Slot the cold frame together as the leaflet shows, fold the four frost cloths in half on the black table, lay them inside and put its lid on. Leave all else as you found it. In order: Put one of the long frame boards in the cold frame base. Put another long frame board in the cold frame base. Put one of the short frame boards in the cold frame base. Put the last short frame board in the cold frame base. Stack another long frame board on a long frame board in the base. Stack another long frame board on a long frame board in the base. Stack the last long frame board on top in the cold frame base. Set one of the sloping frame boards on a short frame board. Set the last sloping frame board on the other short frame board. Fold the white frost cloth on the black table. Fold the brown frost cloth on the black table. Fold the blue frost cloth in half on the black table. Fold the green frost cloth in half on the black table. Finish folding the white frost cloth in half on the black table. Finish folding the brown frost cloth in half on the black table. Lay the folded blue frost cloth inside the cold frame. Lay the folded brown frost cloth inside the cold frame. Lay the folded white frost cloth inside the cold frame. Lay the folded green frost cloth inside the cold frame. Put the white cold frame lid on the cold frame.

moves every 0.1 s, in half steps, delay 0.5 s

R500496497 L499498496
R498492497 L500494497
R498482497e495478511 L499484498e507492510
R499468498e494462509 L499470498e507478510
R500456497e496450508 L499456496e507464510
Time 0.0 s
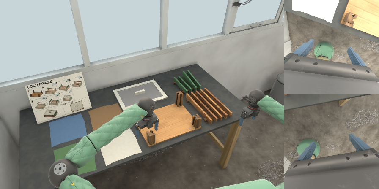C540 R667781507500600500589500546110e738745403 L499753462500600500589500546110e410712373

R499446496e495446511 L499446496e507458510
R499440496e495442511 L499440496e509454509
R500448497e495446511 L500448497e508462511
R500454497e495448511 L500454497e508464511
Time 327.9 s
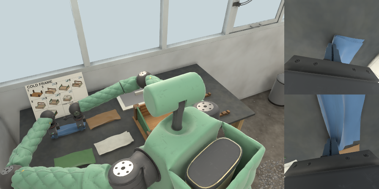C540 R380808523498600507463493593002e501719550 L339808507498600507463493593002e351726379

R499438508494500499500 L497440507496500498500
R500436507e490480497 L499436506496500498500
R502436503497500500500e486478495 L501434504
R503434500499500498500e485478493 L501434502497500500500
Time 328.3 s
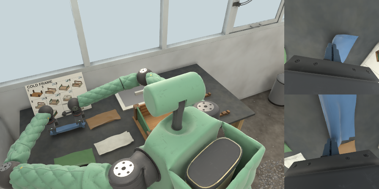C540 R380798524499600504463496593002e502714551 L339798508499600504463496593002e351721381

R503432498e485480493 L503432498
R504438495499500498500e491482494 L504436495
R503448498e487490492 L504450495
R503464498e490496493 L503462498
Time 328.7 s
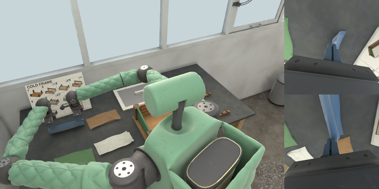C540 R380786526500600501463499593002e503708552 L338786509500600501463499593002e350716382

R506484498e487504492 L504482499
R504494499e490508493
Re486510491
hold
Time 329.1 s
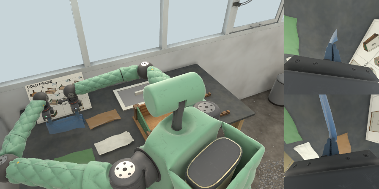C540 R380773525500600500463500593002e503702553 L338773509500600501463499593002e349710381

hold
hold
hold
hold
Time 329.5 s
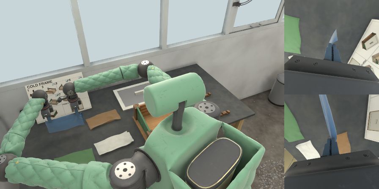C540 R380772525501600500463500593002e503701553 L338772509501600501463500593002e349710381

hold
L502496499498500501500
hold
hold
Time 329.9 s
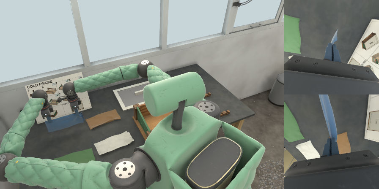C540 R380772525501600500463500593002e503701553 L338771509501600501463500593002e349709381

hold
hold
hold
hold
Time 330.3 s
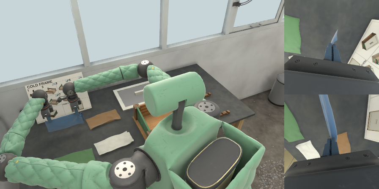C540 R380772525501600500463500593002e503701553 L338771509500600500463500593002e349709382

hold
hold
hold
hold
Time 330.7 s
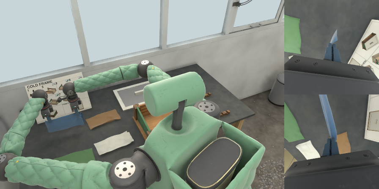C540 R380772525501600500463500593002e503701553 L338771509500600500463500593002e349709382

hold
hold
hold
hold
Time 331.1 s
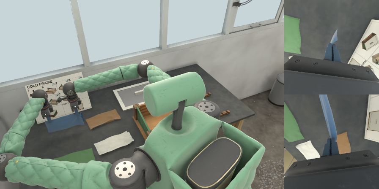C540 R380772525501600500463500593002e503701553 L338771509500600500463500593002e349709382

hold
R506496501 L506496501
R514490502 L514492502
R529484506 L529484506
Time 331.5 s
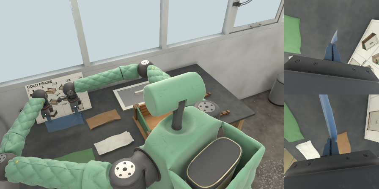C540 R380772525501600500463500593002e503701553 L338771509500600500463500593002e349709382

R548474512 L547472510
R563466516 L563464516
R576458519e556486529 L576460519
R581456520e561484530 L581458520
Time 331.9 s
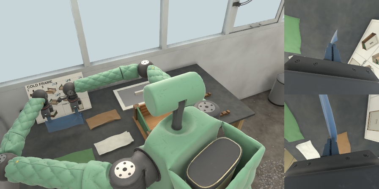C540 R381771525501600500463500593002e504701553 L339771509500600500463500593002e349709382

R584456521e565486529 L584456521e508496531
R584456521e563486526 L584454521e509488543
R586458520e566488524 L584458521
R587454521e571490523 L585452522
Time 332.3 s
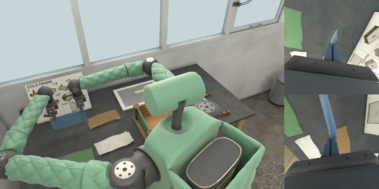C540 R390766528500600501463500593002e511699557 L348766511500600500463500593002e349708383

R587456521e571486520 L587456521
R587456521 L587454521
R586462520 L586458520
R585462522 L584460521
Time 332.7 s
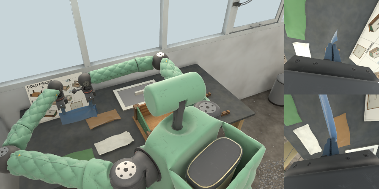C540 R409757532500600501463499593002e531692565 L367757516500600500462500593002e351704390

R587466521 L587468521
R590470522e580492509 L588472523
R588478520 L590476522
R590482522 L591480520
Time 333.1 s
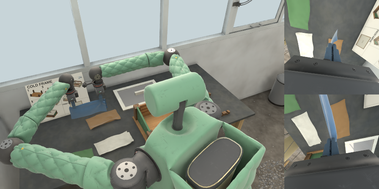C540 R425749536500600501463500593002e545689569 L383749520500600500463500593002e352701395

R590486522500498500500 L588486520
R590490522e585504498 L588492520
R591496520 L590496519
R590496519 L590496519
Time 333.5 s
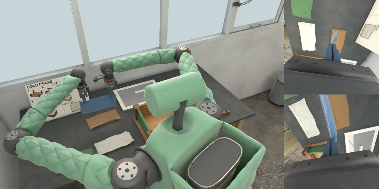C540 R445743541500600500463500593002e568686571 L403743525500600500463500593002e357698408

R591498520 L591498520
R591496520 L591496520502498499500
R591498520e588508481 L591498520
R591496520 L591496520e542502566
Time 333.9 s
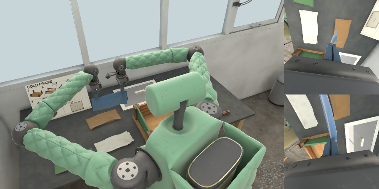C540 R464741546500600500462499592002e588687570 L422741530500600500463500593002e362697419

R590496522 L590496519e545500566
R591494520 L591496520e550500565
R591496520 L590500519
R588496520 L588498520
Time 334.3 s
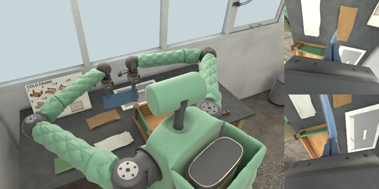C540 R483741551500600500462500592002e608689567 L441741534500600500462500592002e369697431

R588496520 L588496520
R591496520 L591496520
R591496520 L591496520
R591498520 L591498520
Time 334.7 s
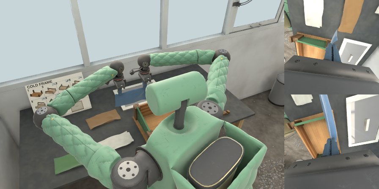C540 R502741556500600500462500592002e628690559 L460741539500600500462500592002e378696443

R588498520 L588498520
R588498520 L587498518
R584506518 L584506518
R576518517 L576520517
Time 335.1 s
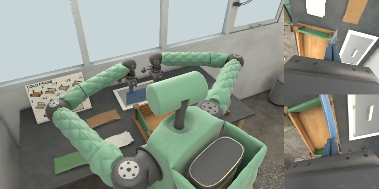C540 R521741560500600500462500592002e647693549 L480741544500600500462500592002e389696455

R550536511 L550538511
R526552506 L527552503
R507560500 L506558498
R500560497 L499560498
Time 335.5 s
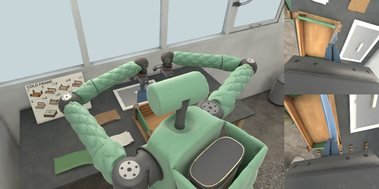C540 R540742565500600500462500592002e663696537 L498742548500600500462500592002e402695465

R500556497 L499558498
R502556496 L500556497
R502556496 L502556496
R500552497 L501554494
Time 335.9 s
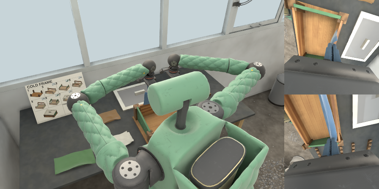C540 R547752567500600500462500592002e668698532 L505752550500600500462500592002e407701469

R500542497 L499542496
R500528497 L499528498
R499514496 L498514497
L499504496
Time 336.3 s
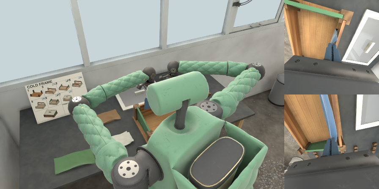C540 R547765567500600500462500592002e668698532 L506765550500600500462500592002e408707469

hold
hold
hold
hold
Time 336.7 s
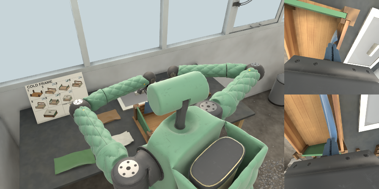C540 R547773567500600500462500592002e668699533 L505772550500600500462500592002e408711469

R498496497 L496496495
hold
L498496494
hold
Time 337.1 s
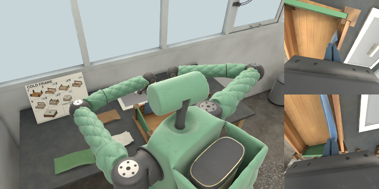C540 R547773567500600500462500592002e667699533 L505772550500600500462500592002e408711469

hold
R500496497
hold
R500504497 L498506497
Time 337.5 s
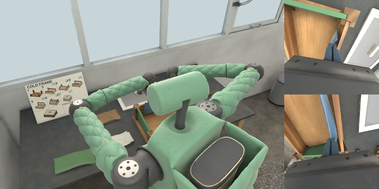C540 R547773567500600500462500592002e667699533 L505772550500600500462500592002e407711468

R499518496 L499518496
R501530492 L500532493
R505536489 L505536489
R509534479 L509534479501500502500
R514524468503500500500 L513524466504500502500
R515520459504500502500 L515520459
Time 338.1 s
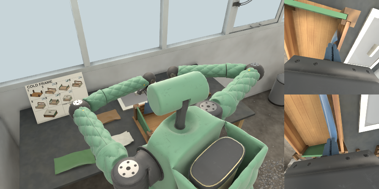C540 R547774567500600500462500592002e667699533 L505774549500600500462500592002e407712468

R515518459504500502500 L515518459504500502500
R516518461504500502500 L515520462504500502500
R516522464504500502500 L515522462
R514526465504500499500 L516526464503500500500
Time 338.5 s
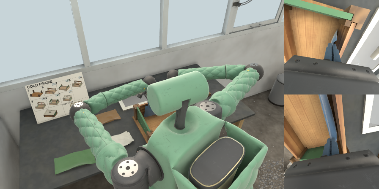C540 R548781564500600500462500592002e668700532 L506781547500600501462499592002e407716467

R514528465503500500500e507506490 L514528465504500502500
R514526465504500502500e509506489 L513528466504500502500
R514526465504500502500e507504490 L511528465504500502500
R514526468503500500500e503502493 L513524466
